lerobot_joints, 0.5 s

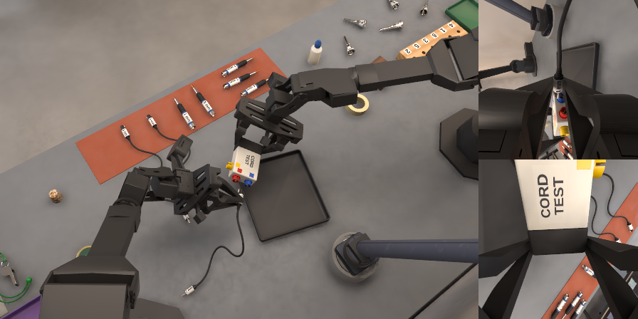R joints 64 35 66 4 55 103, 315 72 97, 13 39 -91, 64 67 38, 58. L joints 31 -4 135 69 68 -34, 208 174 133, -39 -78 -50, 19 46 -87, 11. Camera -51 368 936, 37 -27 -89, -52 -85 5
{"right_j1.pos": 63.5, "right_j2.pos": 35.0, "right_j3.pos": 66.0, "right_j4.pos": 4.5, "right_j5.pos": 54.8, "right_j6.pos": 103.0, "right_grip.pos": 87, "left_j1.pos": 31.4, "left_j2.pos": -3.7, "left_j3.pos": 134.9, "left_j4.pos": 69.3, "left_j5.pos": 67.7, "left_j6.pos": -33.7, "left_grip.pos": 16}

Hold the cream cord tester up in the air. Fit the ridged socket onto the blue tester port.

{"right_j1.pos": 63.5, "right_j2.pos": 35.0, "right_j3.pos": 65.4, "right_j4.pos": 4.5, "right_j5.pos": 55.4, "right_j6.pos": 103.0, "right_grip.pos": 80, "left_j1.pos": 31.4, "left_j2.pos": -3.7, "left_j3.pos": 134.9, "left_j4.pos": 69.5, "left_j5.pos": 67.8, "left_j6.pos": -33.4, "left_grip.pos": 1}
